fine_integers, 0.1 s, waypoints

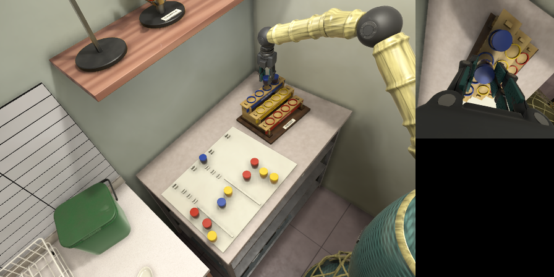R 879 -487 219, 0 0 -100, -99 -11 0, 37. Base. Camera 274 438 1123, 51 -38 -77, -74 -65 -16
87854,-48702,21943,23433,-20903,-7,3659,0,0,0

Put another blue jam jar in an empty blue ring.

87831,-49026,20480,23397,-20860,21,3193,7,1,-2
